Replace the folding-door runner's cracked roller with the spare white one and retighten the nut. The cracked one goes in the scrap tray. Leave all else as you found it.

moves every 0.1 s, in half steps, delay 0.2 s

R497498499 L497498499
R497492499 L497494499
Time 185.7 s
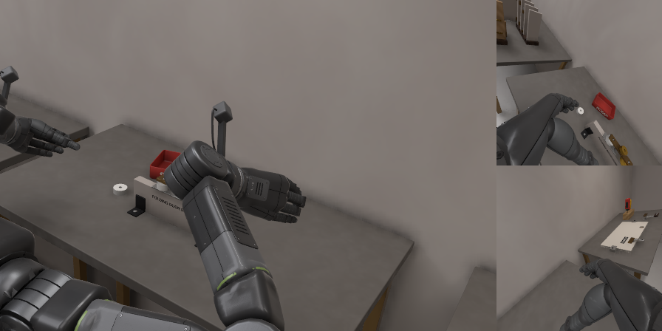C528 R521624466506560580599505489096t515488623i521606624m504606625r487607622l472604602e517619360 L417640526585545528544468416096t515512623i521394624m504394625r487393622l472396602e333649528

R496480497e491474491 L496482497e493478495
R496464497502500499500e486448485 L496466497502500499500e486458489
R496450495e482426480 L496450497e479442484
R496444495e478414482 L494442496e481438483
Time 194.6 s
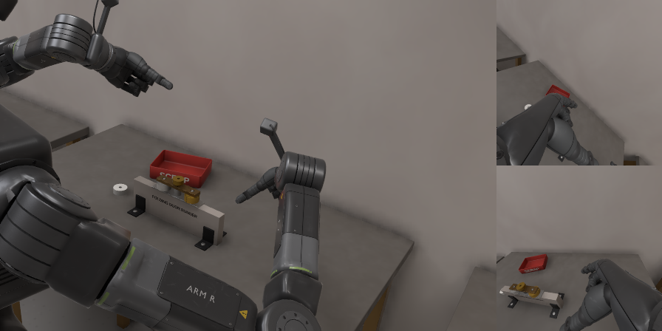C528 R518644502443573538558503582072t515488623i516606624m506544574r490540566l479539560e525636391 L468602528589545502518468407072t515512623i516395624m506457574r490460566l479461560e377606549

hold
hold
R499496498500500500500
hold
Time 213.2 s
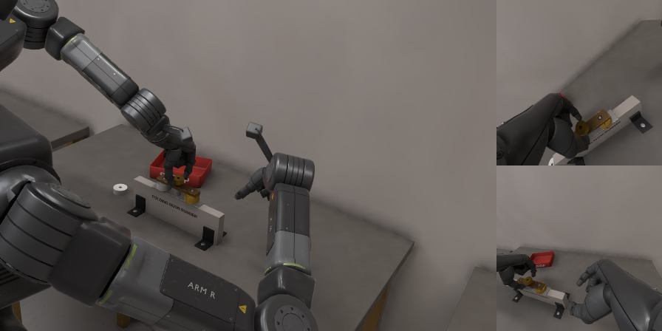C528 R515647504444574536554500584020t515523624i515570626m506544574r490540566l479539560e524637391 L476663537499600500426499432018t515476624i515430626m506457572r490459564l479460558e391579544

L499498503499528498500i500504499e470534512
L500498500499458498500t501487496i502515495m500499498r500500498l500500498
L499498498500404500500t502479493i504522492m500500497r500500497
L499496498500382500500t503477492i504523491m500500497l500500497
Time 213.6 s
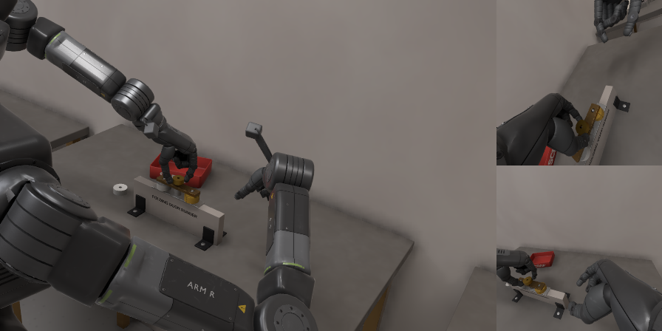C528 R515647504444574536554500584020t515523624i515570626m506544574r490540566l479539560e524637391 L476663537500600500411500454011t515472624i515435625m506457574r490460566l479461559e384584547

L500496500502372499500t503474490i504527489m500500497r500500497
L502496499502372499500t504473489m500500497r500500497l501499498
L500496500502370499500m500500497l501499498e611508458
L500496500500370500500t506475490i502524490m500500497r500500497l501499498
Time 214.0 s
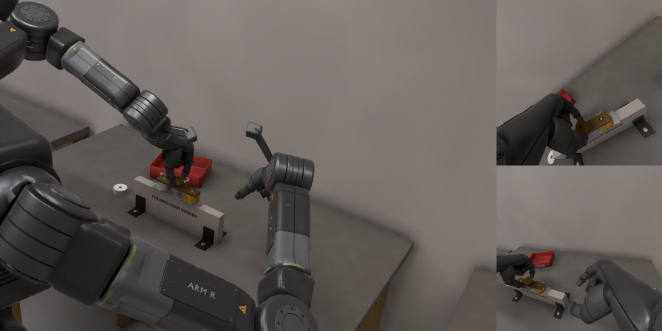C528 R515647504444574536554500584020t515523624i515570626m506544574r490540566l479539560e524637391 L476663537500600500469500405009t513471624i518436625m507456570r491460562l479460556e400587543

L500494500501368502500t507478492i501521492m500500497l500500498
L500496500501368502500t507480493i500518493m500500497r499500497l500500498
L499496498501372502500t508482494i500517494m500500497l500500498e575524453
L499496498500372500500t505487496i501512496e566514453
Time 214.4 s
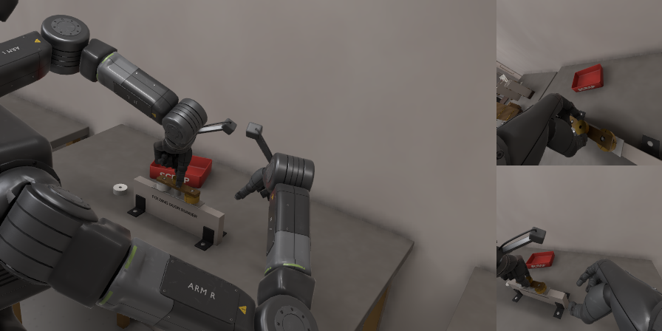C528 R515647504444574536554500584020t515523624i515570626m506544574r490540566l479539560e524637391 L476663537500600500550500413010t513471623i516436625m507457566r491460559l479460554e417591535

L499494498500382500500t500495499i501504499m500500501r500500501l500500501e554504456
L500494500500404500500t498501500i502500500
L498496501500470500500t498502500i502500500r501500501
L497496499500540500500t499502500i501500500m500500501
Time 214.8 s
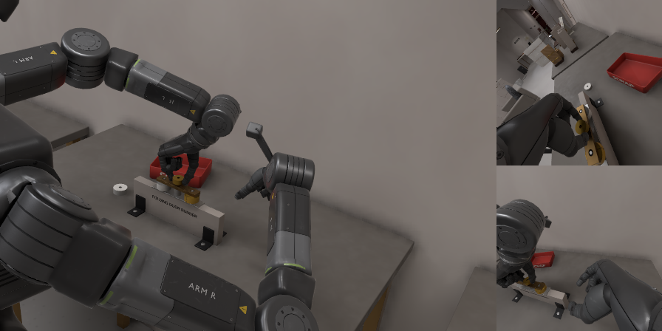C528 R515647504444574536554500584020t515523624i515570626m506544574r490540566l479539560e524637391 L476663537500600500596500471011t514471623i516434625m507457565r490460559l478460553e427593527

L496496500499594498500t499503500i500499500
L497496499500616500500t500503500i500498500
L496498500500626500500
L497498499500628500500
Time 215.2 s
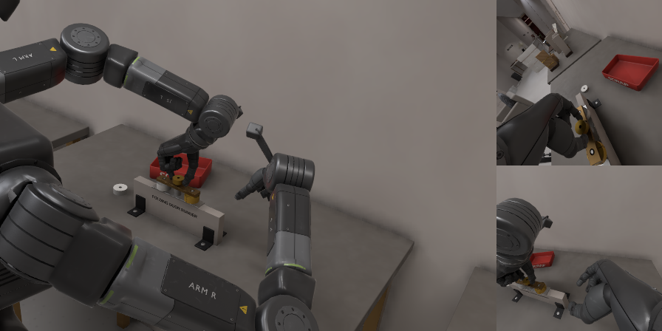C528 R515647504444574536554500584020t515523624i515570626m506544574r490540566l479539560e524637391 L476662537500600500574500433015t513474623i517432625m507457566r491460559l479460554e422588530

L496498502500626500500t501502500i499500500m500500504r499500503l500501502
L497498499500626500500i499499500m500500506l500501504
L497500499500626500500t501501501m500500506r499500503
L497498499498626501500i499499500m500500504r500500502l500500503
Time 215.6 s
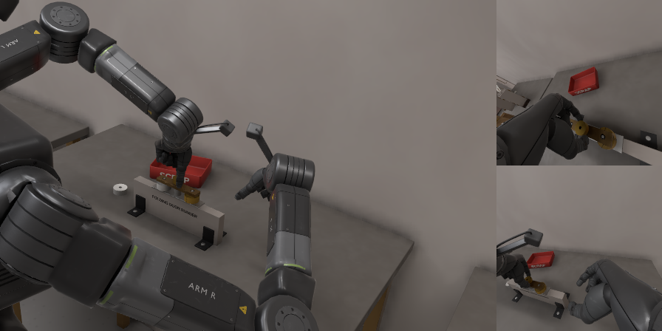C528 R515647504443574536554500584020t515523624i515570626m506544574r490540566l479539560e524637391 L476662537500600500500500400017t514476623i516431625m507457570r490460561l479460556e409581538

L496498500498626501500t501500501i499499500r500500502
L497498499500626500500t501498500i499502500m500500502r500500503l501500502e402496527
L497500499499616498500t501495500i500504500e417512522
L498498501499598498500t501495500
